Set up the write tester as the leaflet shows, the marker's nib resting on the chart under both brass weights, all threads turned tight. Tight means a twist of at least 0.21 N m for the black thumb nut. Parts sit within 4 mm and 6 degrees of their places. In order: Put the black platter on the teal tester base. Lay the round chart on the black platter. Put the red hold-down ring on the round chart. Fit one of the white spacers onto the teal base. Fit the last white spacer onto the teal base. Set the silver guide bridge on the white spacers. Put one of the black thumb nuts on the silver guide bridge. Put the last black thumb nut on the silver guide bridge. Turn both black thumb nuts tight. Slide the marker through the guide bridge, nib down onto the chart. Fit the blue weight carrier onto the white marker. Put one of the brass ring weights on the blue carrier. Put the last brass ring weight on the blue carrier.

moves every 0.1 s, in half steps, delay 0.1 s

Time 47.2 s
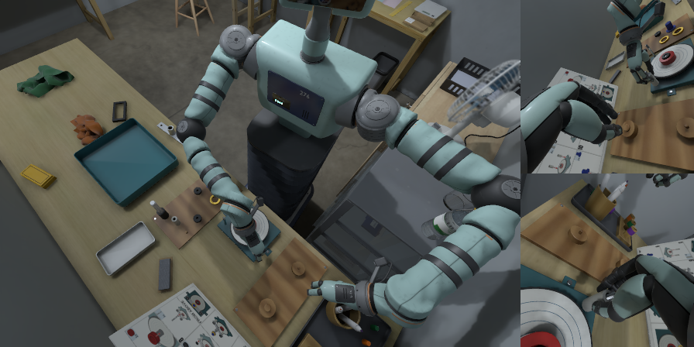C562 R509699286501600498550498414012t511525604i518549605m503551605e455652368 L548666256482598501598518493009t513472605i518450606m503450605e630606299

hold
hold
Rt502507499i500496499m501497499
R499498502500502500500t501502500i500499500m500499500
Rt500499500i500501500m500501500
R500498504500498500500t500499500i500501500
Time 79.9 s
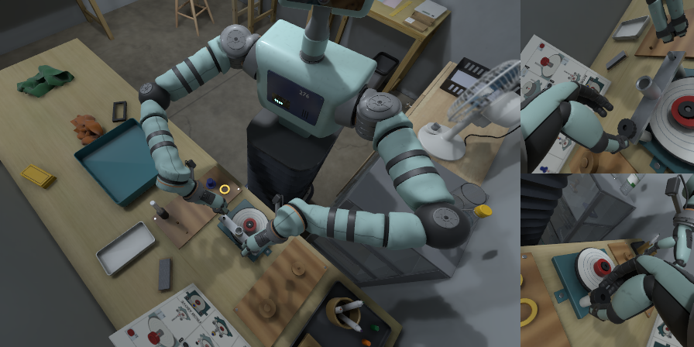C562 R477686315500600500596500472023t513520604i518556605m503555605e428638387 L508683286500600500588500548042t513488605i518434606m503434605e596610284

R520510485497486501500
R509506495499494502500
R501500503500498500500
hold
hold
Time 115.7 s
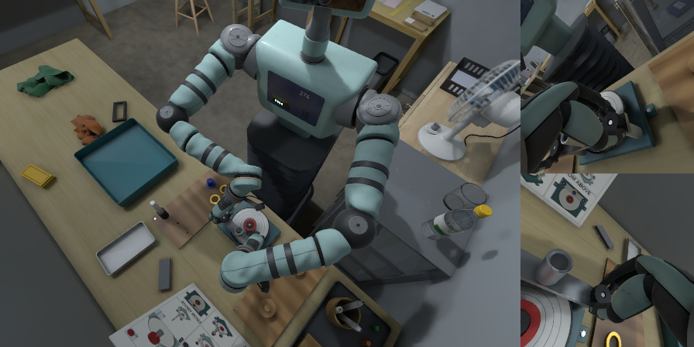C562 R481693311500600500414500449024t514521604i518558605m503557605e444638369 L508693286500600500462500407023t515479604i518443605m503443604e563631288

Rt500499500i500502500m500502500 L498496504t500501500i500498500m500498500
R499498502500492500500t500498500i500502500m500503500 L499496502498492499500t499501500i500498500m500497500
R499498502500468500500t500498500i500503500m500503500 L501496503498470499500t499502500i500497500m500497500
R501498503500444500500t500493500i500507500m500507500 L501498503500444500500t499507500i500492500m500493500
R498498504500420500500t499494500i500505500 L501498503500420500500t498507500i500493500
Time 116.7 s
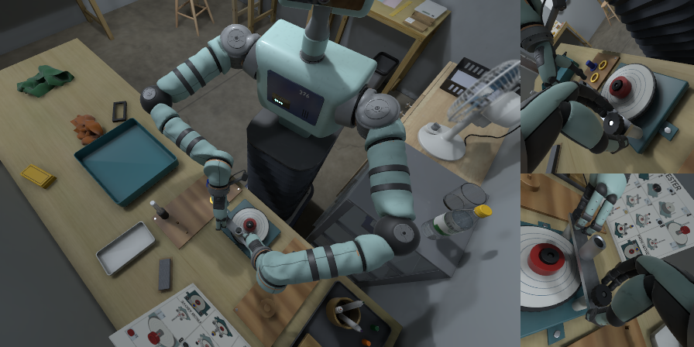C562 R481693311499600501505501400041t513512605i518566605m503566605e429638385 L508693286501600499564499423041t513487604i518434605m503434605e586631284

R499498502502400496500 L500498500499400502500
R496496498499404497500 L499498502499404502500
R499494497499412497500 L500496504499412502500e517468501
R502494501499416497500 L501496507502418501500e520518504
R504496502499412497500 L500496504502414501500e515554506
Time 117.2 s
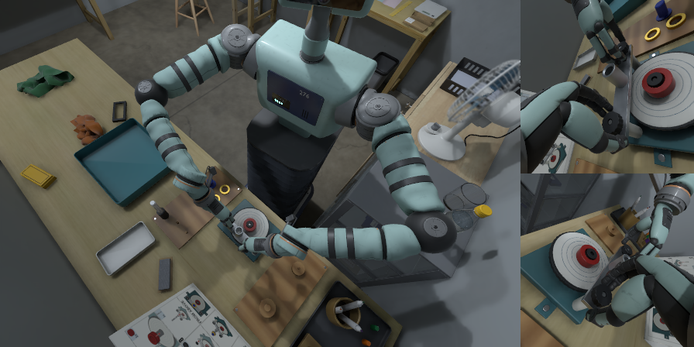C562 R481693310499600501582501442041t513512605i518566605m503566606e427632385 L508693287501600500600499503041t513487604i517434605m503434605e598620284

R504498502500404500500 L500496500499402502500
R503496503500396500500 L498496499497394501500
R501496503500394500500 L498496499497394501500
R501496503500404500500 L498496499497402501500
R501496503499424502500 L499496502498422499500
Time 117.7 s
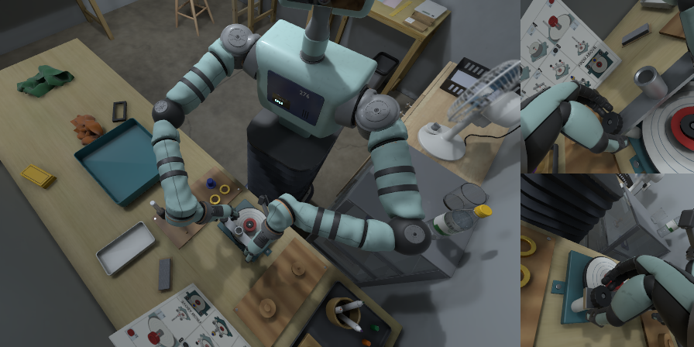C562 R482693310501600500595499531041t513512605i518566605m503566606e441637371 L508693286500600501557499582041t513487604i517434605m503434605e594633285

R500496504499448502500 L500496504496448498500
R500496504501474503500 L501496503497476497500
hold
hold
L501498503500500500500
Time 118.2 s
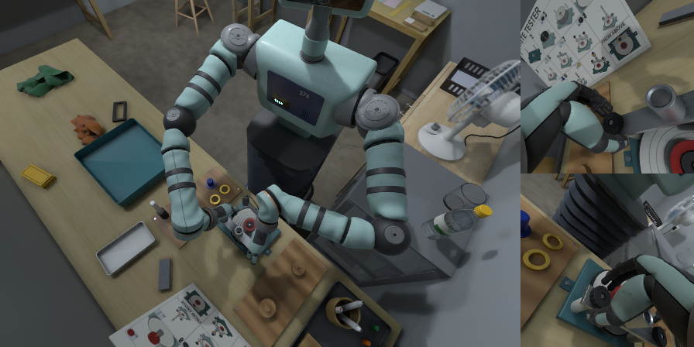C562 R482693310501600500580499560041t513512605i518566605m503566606e451636363 L508693286500600500529500596041t513487604i517434605m503434605e585636285

R499498502499502502500t500506500i500495500m500494500 Lt500495500i500505500m500505500
Rt500511500i500489500m500489500 L499496502500502500500t500489500i500511500m500511500
Rt500513500i500488500m500488500 Lt500488500i500512500m500512500
Rt500504499i500498500m500498499 L501496503500500500500t500497500i500502500m500501500
Rt501509498i499497499m500499499 L500498504500498500500t501493498i500504498m500500499
Rt501515495i499493497m500498498 L500498504500500500500t501486496i500508497m500501498
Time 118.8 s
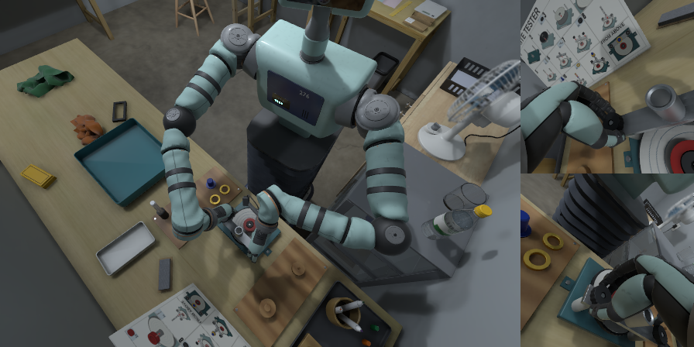C562 R482693310500600500581500559025t513519605i518558606m503556606e451636364 L508693286500600500529500596025t513480605i518442606m503443606e585636285

R500496504500512500500t502517495i499491497m500496498 L501496503500512500500t501483495i500511497m500504498
R502496505500534500500t502518495i500489497m500494498 L501496503500534500500t501485496
R502496505498558499500 L501496503500558500500t501484495i499512497m501505499e545486498
R500496504498584499500 L501496503500584500500
R500496504500600500500 L501496503500602500500
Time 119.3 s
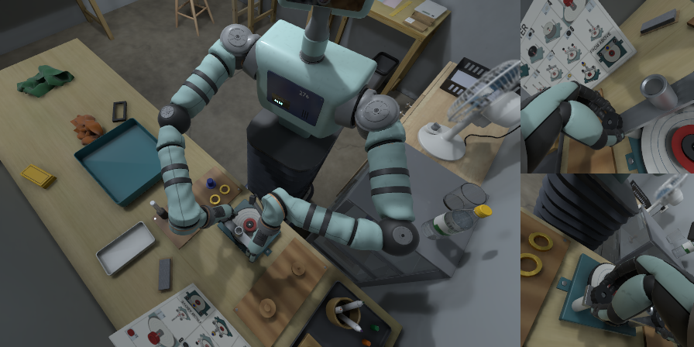C562 R481693310499600500593500538023t512521604i518557605m503556604e444637368 L508693286500600501551499586023t513478604i518443605m503443604e590634285

R501496503500606500500 L500498504500606500500
R501496503499602497500 L500498504502602501500e520452498
R498496504499594497500 L501496503501594503500
R498498504498588499500 L500496500501586503500
R500498504498592499500 L500498500500590500500
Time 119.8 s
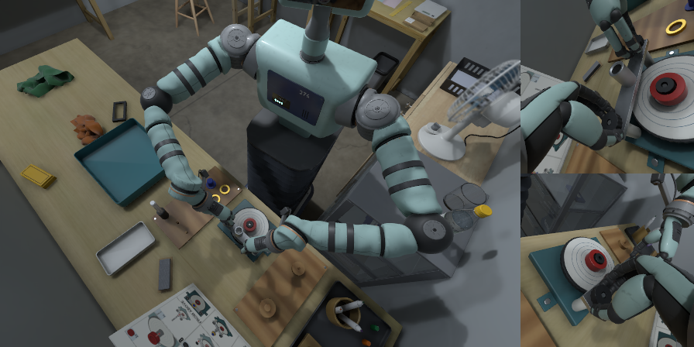C562 R481693310499600501585501448022t511521604i518557605m503555605e429636384 L508693287501600500600499510023t512478604i518443605m503442605e600624285

R502498505500596500500 L499496502500598500500
R500498504500600500500t505517496i499489497 L498496504499604502500
R500496504498604499500 L498496504501606503500
R500496504498608499500 L500496504500606500500
R501498503497608501500 L500496504498608499500
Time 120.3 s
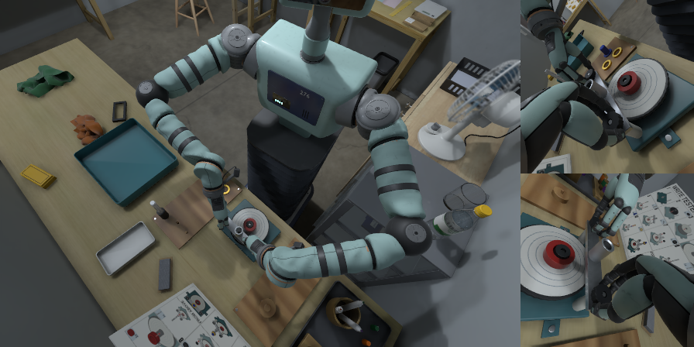C562 R481693310500600501510501401022t512522604i519558605m503556605e427635386 L508693286500600500568500427023t514479604i518443605m504443605e590630285

R501496503499606502500 L500496504498608499500
R501496503499604502500 L500496504499606497500
R501496503499590502500e555502443 L500496504499592497500
R501496503501570503500 L500496504498572499500
R501496503501540503500 L500496504498542499500
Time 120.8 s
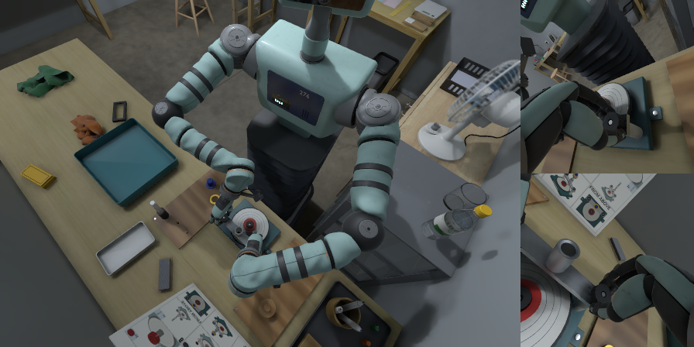C562 R481693311501600500425501434022t513522605i518558605m503555605e440640373 L508693286500600501480501402023t514479604i518444605m504444604e567633287

hold
R501496503499504502500
L500496504498502499500
hold
Rt503515496i499490497m501497499 Lt499485496i500509497m500502499
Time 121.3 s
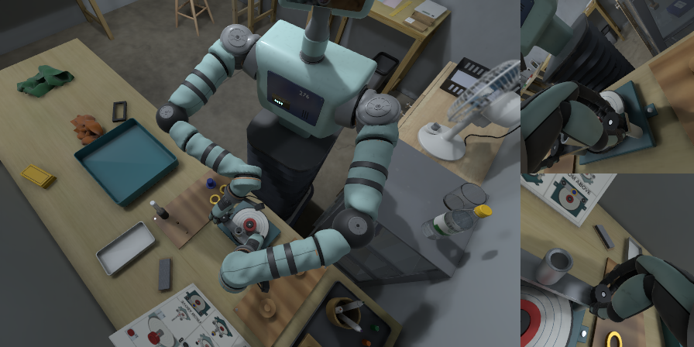C562 R481693311500600500414500449022t513522605i518557605m503555605e444638369 L508693286499600501463501407023t514479604i518444605m504444604e563633288

Rt501506499i499496499m500499500 L500496504498504499500t499494499i500504499m500501500
R498496504500502500500t500499500i500501500m500501500 Lt500501500i500499500m500499500
Rt500499500i500501500 Lt500501500
R501496503500498500500t500498500i500502500m500502500 L500496504498498499500t500501500i500498500m500498500
R501498503500478500500t500498500i500502500m500502500 L501496503498480499500t500502500i500498500m500497500e505496498
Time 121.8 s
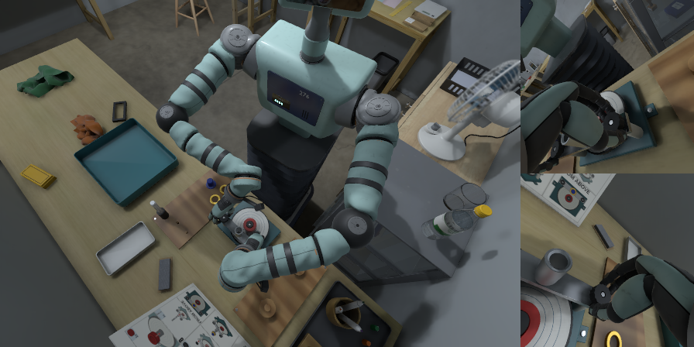C562 R481693311500600500414500450026t513520605i518559605m503557605e444638369 L508693286499600501462500408026t515481604i518442605m504443605e563632288

R499498502500454500500t500495500i500504500m500505500 L501498503498456499500t499504500i500495500m500495500
R498496504500430500500t500493500i500507500m500508500 L501498503498428499500t498507500i500493500m500493500
R501498503500408500500i500505500 L501498503500408500500t498505500
R501498503500396500500m501505500 L502496501500398500500m500496501
R501498503498394499500i499501500e448478554 L502496501502394501500e589494491
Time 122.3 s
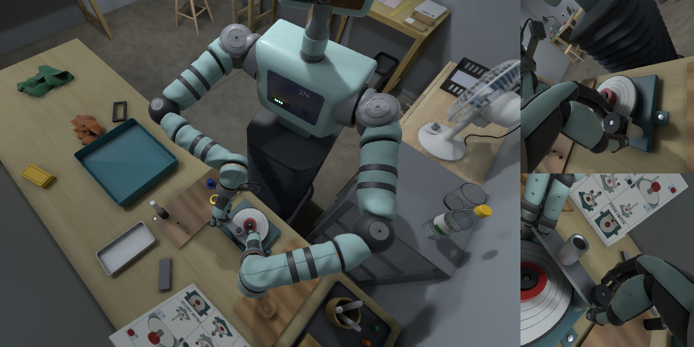C562 R481693311500600501458501409040t512513605i518566605m503565605e436641378 L508693287500600499521499402040t513487604i518435605m504436605e574633286

R499496502499394497500 L501496503501394503500
R499496502501394498500 L501498503499394502500
R499496502501398498500 L502498501500398500500
R500496500501404498500 L502498501500402500500
R498496499499408497500 L501496503499406502500
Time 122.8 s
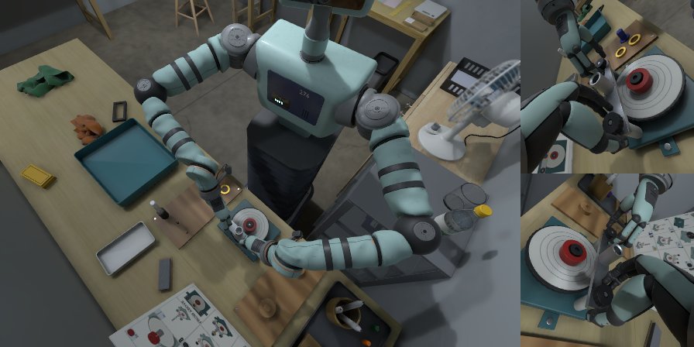C562 R481693311498600501553502415042t513512605i517566605m504566605e426632387 L508693286502600500593498464041t513488604i518434605m504434606e596627285

R500494500499412497500 L499496506501414503500
R502496501499412497500 L500496504502416501500e509528504
R504496502501406498500 L499496502500406500500
R504496502500398500500 L500496500497396501500
R503496503500394500500 L499496497497392501500
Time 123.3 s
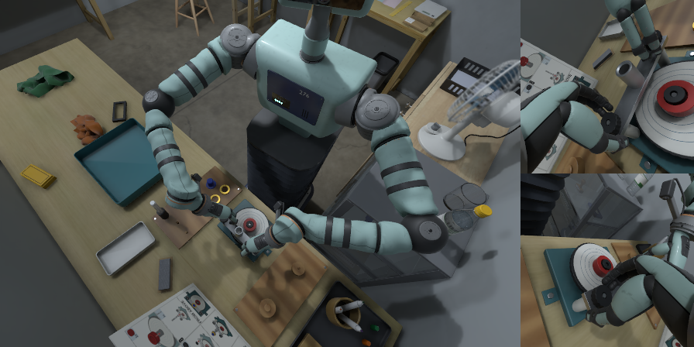C562 R481693310500600500599500486042t513512605i517566605m504566605e432636380 L508693287501600501588498548041t513488604i518434605m504434606e600627285

R501496503500398500500 L500496500497398501500
R501498503499416502500 L500496500498416499500
R500496504499438502500 L499496502498438499500
R500496504501468503500 L499496502496466498500
R500496504501490503500
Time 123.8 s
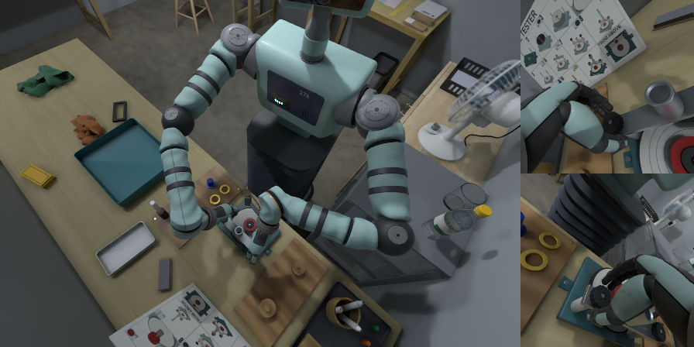C562 R482693310501600500581499558042t513512605i517566605m504566605e449636365 L508693286499600500530500595041t513488604i518434605m504434606e586635285

hold
hold
R499496502499502502500t500505499i500497500m500497500 Lt500496500i500503500m500504500
Rt500510499i500491500m500491500 L501498503500502500500t500490500i500509500m500510500
Rt500513500i500488500m500488500 Lt500487500i500512500m500512500
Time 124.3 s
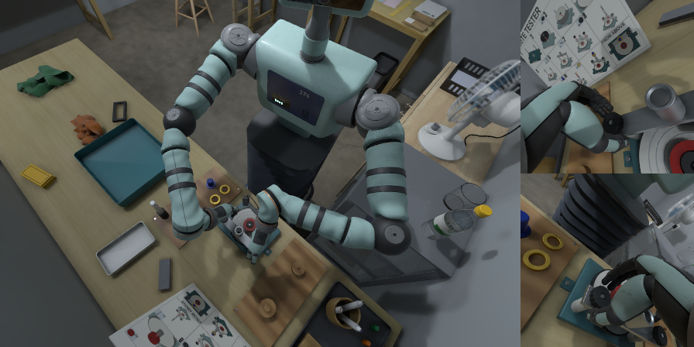C562 R482693310500600500581500559038t513514605i517565605m504565605e451636364 L508693286500600500529500596038t513486604i518436605m504436606e585635285

Rt500503500i500496500m500497500 L499496502500498500500t500497500i500501500m500501500
Rt501503499i500500499 Lt500493499i499504499m500502499
R500498504500504500500t501510497i500497498m500502499 L501496503500506500500t501486496i499507498m500503498
R500498504500524500500t502516496i500492498m500498499 L501496503500526500500t501482495i499510497m500505498e519492497
R501496503498548499500m500497499 L501496503500548500500t501484495
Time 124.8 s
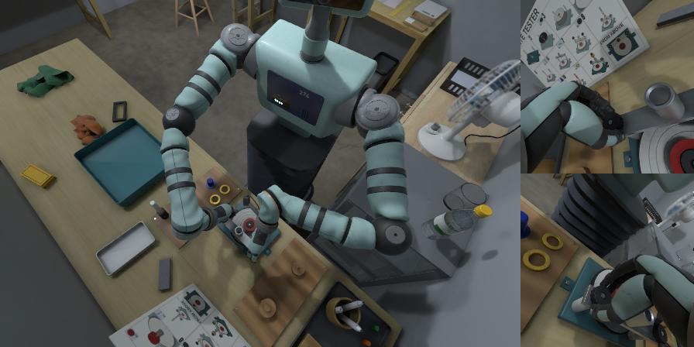C562 R481693310499600500583500556026t512520604i517558604m504559605e450636364 L508693286500600500533500594024t513479604i518442605m503443605e585635285

R501496503498576499500t503517496i500491498m500495499 L499496502500574500500t501483495i500511497m500506498
R500498504500596500500i499490497 L501496503500596500500
R500498504501604498500i499489497 L501496503500604500500
R500498504499604497500t503517495 L500498504500606500500t500483495e529454499
R500498504498596499500 L500498504502598501500
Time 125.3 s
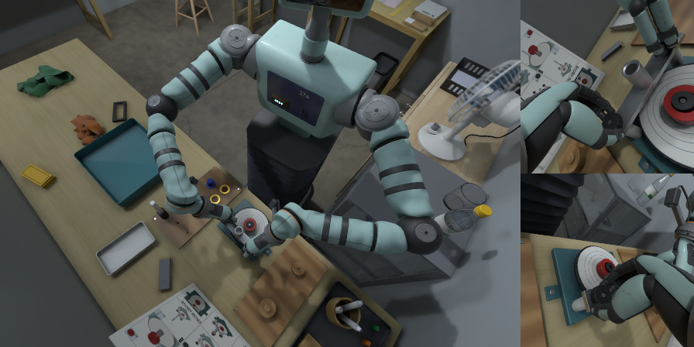C562 R481693310499600501598501479023t511521604i518557605m504557604e435638378 L508693286501600500591499542022t513478604i518443605m503443605e599630285

R498498504498588499500 L501496503502588501500
R498498504500588500500 L500496500499588502500
R500498504500594500500 L500498500499594502500
R502498505500600500500 L499496502500600500500
R501498503498604499500 L498496504502606501500
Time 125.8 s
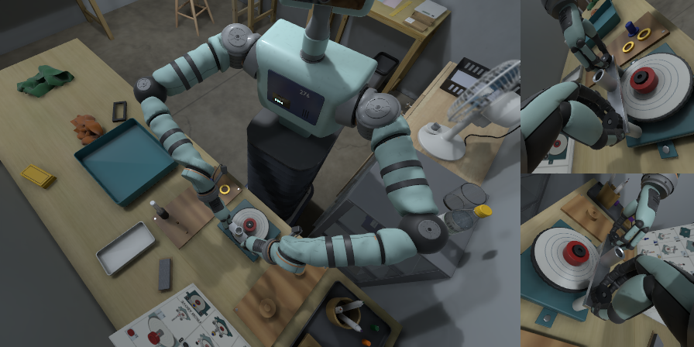C562 R481693311499600501546501411023t511523604i518558605m503558605e426631387 L508693286501600500591499458022t513478604i518443605m503444605e597624284

R499498502497606501500t505515496m500495499 L500496504502608501500
R498498504497606501500 L500496504500608500500
R498498504499606502500 L500496504498608499500
R501498503501606503500 L500496504498606499500
R501496503501598503500e559506439 L500496504498598499500
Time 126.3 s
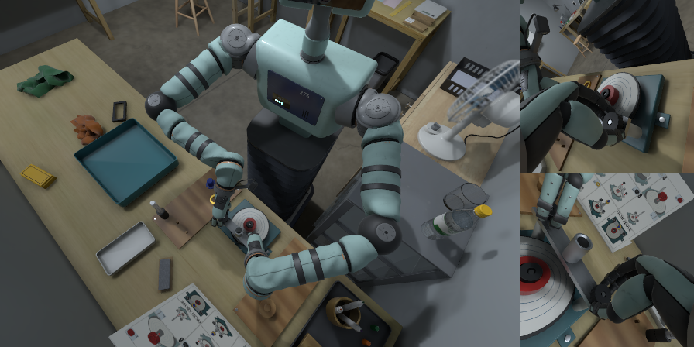C562 R481693311501600500450501413023t513522604i518558605m503557605e433639380 L508693286499600500513501401022t514478604i518443605m503444605e577632285

R500496504499578502500 L500496504498580499500
R500496504498552504500 L500496504499554497500
R500496504501524503500 L500496504499526497500
hold
hold
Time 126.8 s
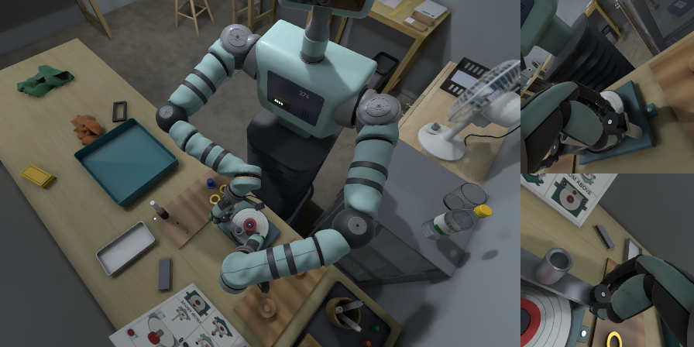C562 R481693311500600500414500449023t514522604i518558605m503556605e444638369 L508693286500600501463501407022t514478604i518443605m503444605e563632288

R499496502500502500500t501513497i500491498m500498499 L500496504496504498500t499486496i499508498m501504499
Rt500505499i500496499m500499500 Lt499495499i500503500m500501500e490494502
Rt501500500i500501500m500501500 L500496504498502499500t500501500i500499500m500499500
R500498504500494500500t501499500i500502500m500501500 L500496504500496500500t500501500i500499500
R500498504500474500500t500499500i500502500m500502500 L500496504500474500500t500501500i500498500m500498500
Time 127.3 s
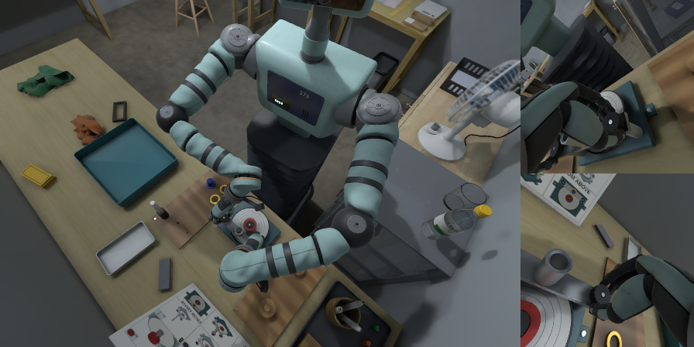C562 R481693311500600500414500449025t513520604i518559605m503557605e444638369 L508693286500600500462500408025t514480605i518442605m503443605e562631288

R499498502500450500500t500498500i500502500m500503500 L500498504498450499500t499502500i500498500m500497500
R499498502500424500500t500494500i500505500m500506500 L503498503498424499500t499505500i500495500m500494500
R499496502500404500500t499493500i500506500m500507500e445498557 L503496503500406500500t499507500i500494500m500493500
R501496503498396499500i500504500 L502496501500398500500t499506499m500494500
R501498503498394499500 L502498501500394500500t500503500e588492492
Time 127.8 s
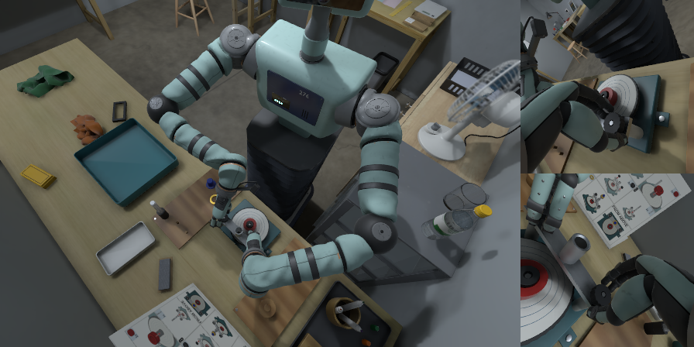C562 R481693311500600501462501408037t513515604i518565605m503564605e435640379 L508693287500600500525500403037t513486605i518436605m503437605e575632285

R501498503501394498500 L502498501500394500500
R499496502501394498500 L502498501499396502500t500499500i499499500
R499496502499398497500 L502498501499398502500
R497496501499404497500 L502498501499402502500
R498494499501412498500 L500496504499410502500
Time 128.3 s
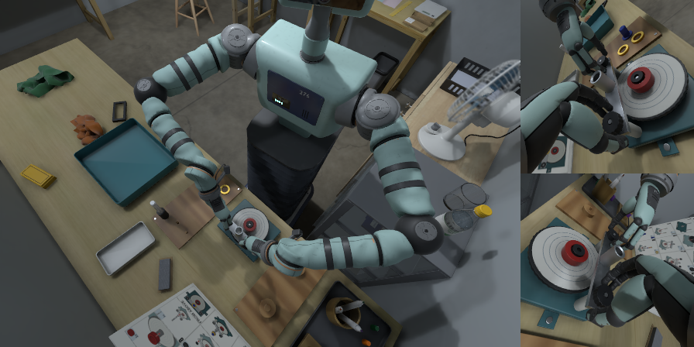C562 R481693311499600501556501417040t513513604i518566605m503566605e426632387 L508694286501600499595498468041t513488604i518434605m503434605e596626284

R501496498501416498500 L499496508502418501500e514502502
R502496501499414497500 L499496506502416501500e515546506
R503496503499406497500 L500498500499406502500
R503496503500398500500 L499496497497396501500
R503498503500394500500 L499496497497392501500
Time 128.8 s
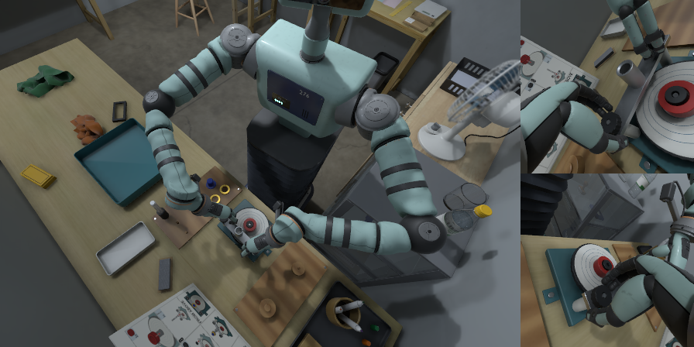C562 R481693311500600500599500488040t513513604i518566605m503566605e433636380 L508694287501600501587499550041t513487604i517434605m503434605e600629285

R501496503500400500500 L500496500497400501500
R501496503499418502500 L499496502498418499500
R501496503499442502500 L499496502498442499500
R500496504501470503500 L501496503498470499500
hold
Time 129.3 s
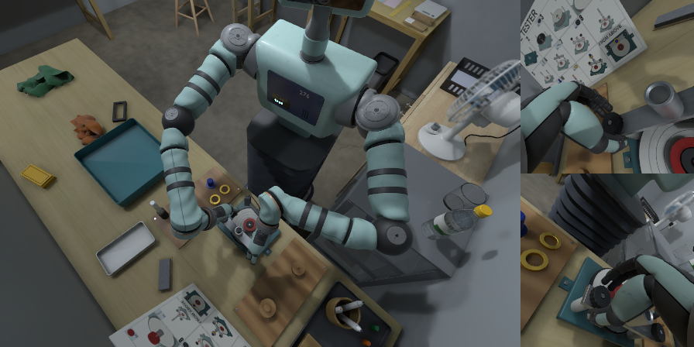C562 R482693310501600500581499559040t513513604i518566605m503566605e450636364 L508693286499600500530500595041t513487604i517434605m503434605e586637286

L500496504499498497500
hold
R499498502 L499498502
hold
hold
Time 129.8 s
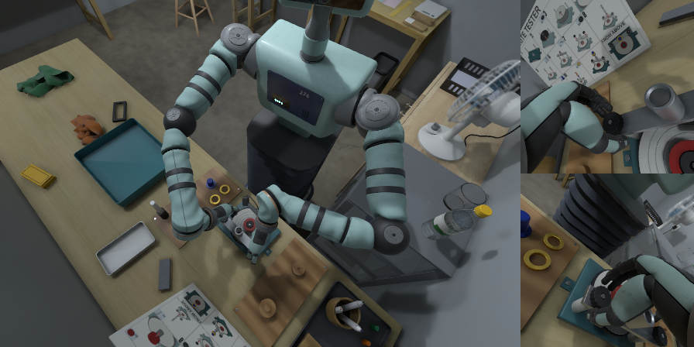C562 R482693310500600501580500560040t513513604i518566605m503566605e451636364 L508693286500600500528500596041t513487604i517434605m503434605e585637286

Rt500505500i500496500m500497500 L501496503500502500500t500496500i500504500m500504500
R500496504500502500500t500510500i500491500m500491500 Lt500490500i500509500m500509500
Rt500512500i500488500m500489500 Lt500488500i500512500m500512500
Rt500503499i500499500m500499500 Lt500498500i500502500m500501500
R501498503t501511497i499496499m500500499 Lt501490498i500506498m501502499
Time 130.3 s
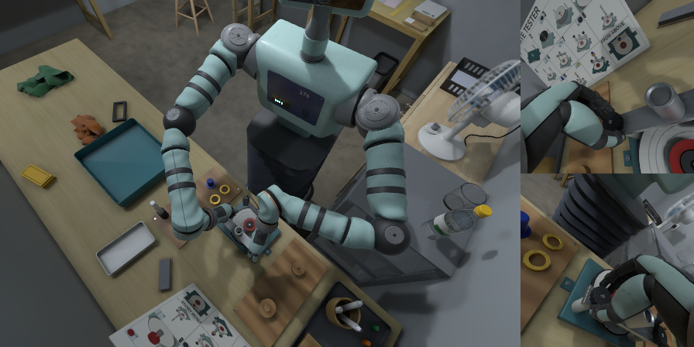C562 R482693310500600501581500559025t513519605i518557605m503557605e451636364 L508693286500600500529500596025t513480605i517441606m503443605e585637286

R501498503498504499500t502522493i499489496m501498498 L501498503500504500500t502479493i500513496m501504498
R501498503498524499500t503529489i499484494m501493497 L501498503500524500500t503472489i500518494m501508497
R502496505500550500500t503527490 L499496502500548500500t502480493i499513496m500505498
R502496505500576500500t504529489i499482494m500493498 L499496502500576500500t502478492i499516495m500507498e555480498
R503496503500596500500 L501496503500598500500t502475491i499517495m500508498
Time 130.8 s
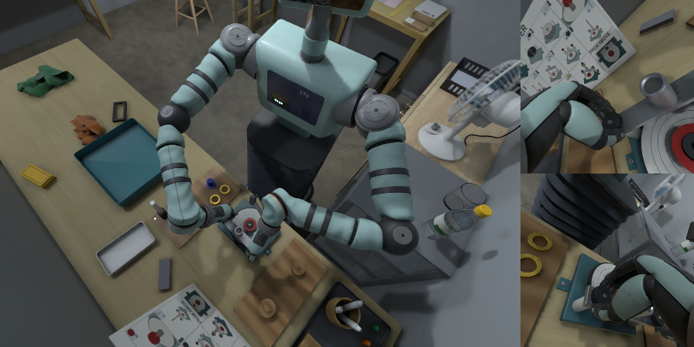C562 R481693310500600500593500536022t511522604i518557604m504557603e446637367 L508693286500600501552499585022t513478604i518443605m504443604e590636286

R501496503500606500500 L500496504500608500500t503472489i499519494m500509498
R501496503498606499500t506529488 L500498504502608501500m501509497
R499496502498600499500 L501498503501600503500
R499498502498594499500 L502496501501592503500i500519493
R499498502498592499500 L500496500500590500500e484506497
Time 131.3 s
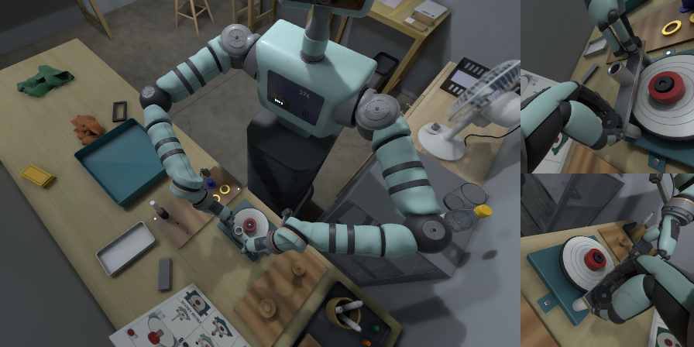C562 R481693310499600501583501444022t510523604i517557605m504557604e429636384 L508693286501600500600499506022t513477604i517443605m503443605e601626285

R500498504501594498500e489496515 L499498502500596500500
R499498502501598498500e502530510 L500496504500600500500
R497498501498604499500t512527489m500490497 L499496506501606503500
R497496501497600501500 L499496506501598503500
R497494501499582502500t516526490i499481494 L501496507500580500500t498472489
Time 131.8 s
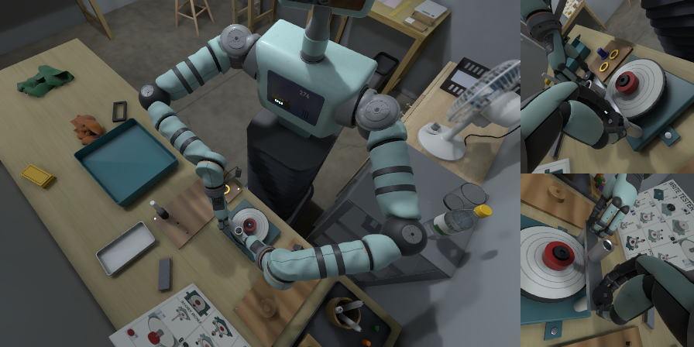C562 R482693311501600501507501400020t504524603i518557605m503558604e427637387 L508693286500600500565501424021t518477604i518443605m503444605e591632285

R498494504499556502500 L501496507498556499500
R498496504499526502500t517527489i498481493 L500496504498526499500t493473489
hold
R506496502500502500500t516525490m500496499 Lt490473488
Rt517524490m500497499 L500496504
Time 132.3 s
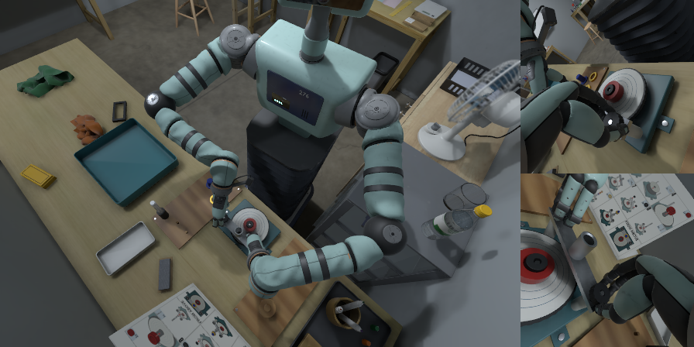C562 R481693311500600500474500403018t506525603i519558605m503554603e431641384 L508693286500600500537500407019t521477604i518444605m503446604e582634285

Rt517523491i498482494 Lt489473489
R506496502502512501500t518522491m500497499 L500496504500512500500
R506496502502536501500i498483494 L500496504500536500500
R504496502500552500500t517522491m500498499 L498496504498552499500t488474489i499516494
R502496501500558500500 L497496503498558499500
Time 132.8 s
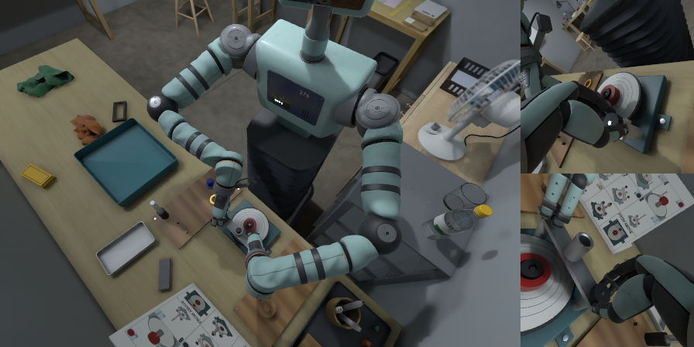C562 R481693311500600500458500409021t511524604i519558605m503556604e433642382 L508693286500600501521501402019t520476604i518445605m503445604e579634286

R502496501500548500500t514525490i498481493m500495498 L497496503498548499500t487475489i499515495m501507497
R499498502502526501500t510526489i498480493m501493498 L498496504498526499500t486476489
Rt505525489i498480493m501491497
Rt499522491 Lt486476489i499516494m501510496
Rt494516494m501490496
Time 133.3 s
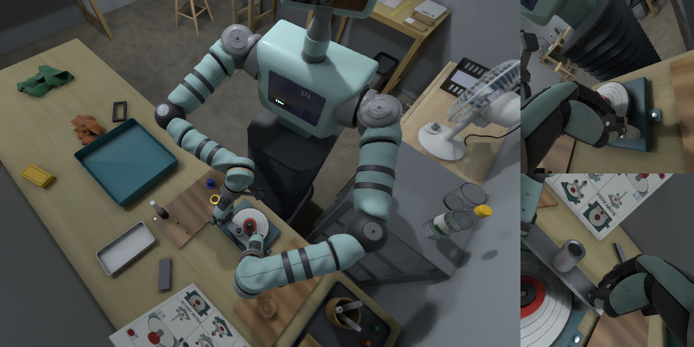C562 R482693310499600500435500424012t526531601i519555605m503557604e439644376 L509693286500600501494501400018t519474603i518445605m503443605e571634287

Rt496509497i498490497m501494498 Lt492486495i500509497m501506498
R494496508501502498500t500501500i500499500m500499500 L491494505t499499500i500501500m500501500
Rt500499500i500501500m500501500 Lt500501500i500499500m500499500
R495498507500500500500i500501500m500502500 Lt499501500i500499500m500498500
Rt499499500i499501500m500502500 Lt497501500i500498500m500497500
R498498506t498499500i500501500m500503500 Lt496502500i500498500m500497500
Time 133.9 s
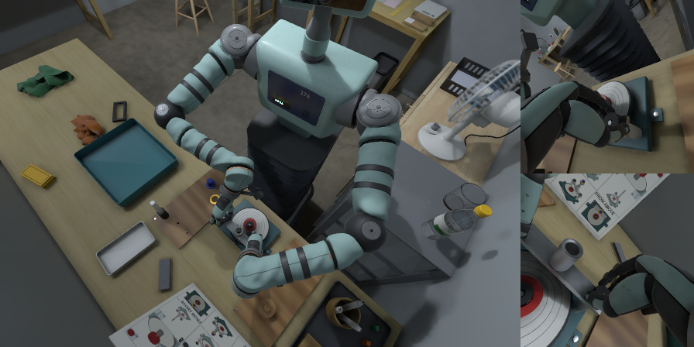C562 R481693310500600499435499424017t528528602i520558605m502558605e439644376 L508693286500600501493500400023t523477604i518442605m504441605e570634287

Rt494489501i499508499m500508500 Lt493510500i500491500m500492500
Rt492483502i499510499 Lt491511500m500494500
R498498504500490500500t490481502i498507500m501505501 L500496504498490499500t491510500i500495500
R501498503500470500500t487489501i499502500 L501496503500470500500t496504500
R501498503501446498500t491498500e468488528 L502498501500448500500t499500500
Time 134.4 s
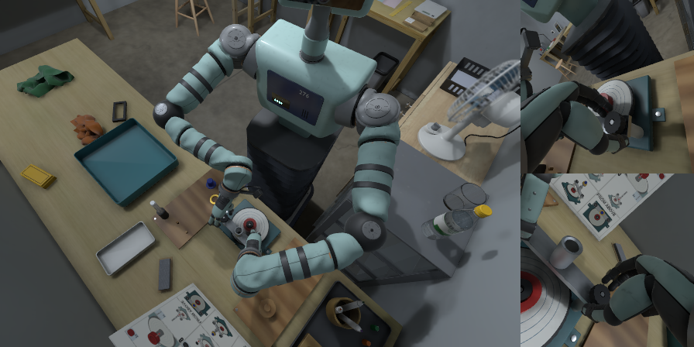C562 R481693311500600500439499420043t520512604i518567605m503566605e438644377 L508693286500600500500500400042t513489604i518434605m503434605e571634287

R501498503501426498500t495502500i500499500 L502498501500426500500e562502492
R501496503500414500500t499503500 L501496503500412500500i500499500
R501496503500410500500 L501496503500410500500
R501498503500408500500 L501498503499410502500e571486498
R499496502501408498500 L501498503499408502500
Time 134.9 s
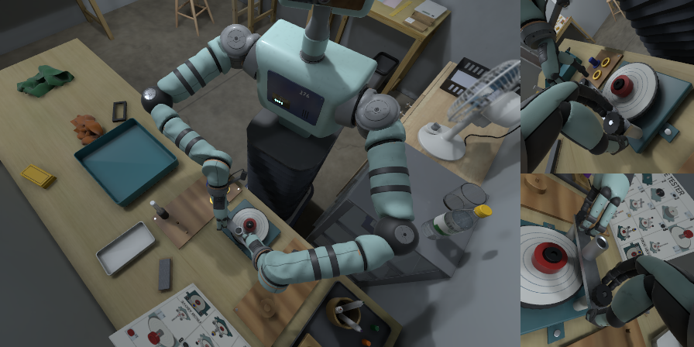C562 R481693311499600501509501400041t513512604i518566605m503566606e429639386 L508693286501600500567499426041t513488604i518434605m503434605e588634285

R498496499499416497500 L501498503500416500500
R499494497499434497500 L499496502500434500500
R500494500499456497500 L499496502501456503500
L501496503501480503500
R501496503498494499500
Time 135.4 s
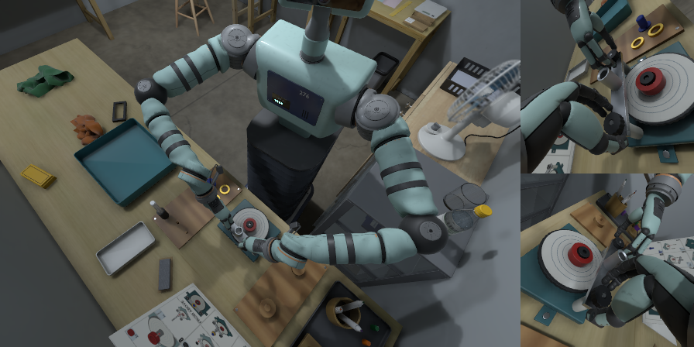C562 R481693310500600500564500423041t513513604i518566605m503566606e426633387 L508693286500600500598500478041t513488604i518434605m503434605e599627285

hold
hold
R499498502502502501500t500505500i500495500m500494499 Lt500495500i500505500m500505500
Rt500510500i500490500m500489499 L501496503500502500500t500489500i500510500m500510500
Rt500512500i500488500m500488499 Lt500488500i500512500m500512500
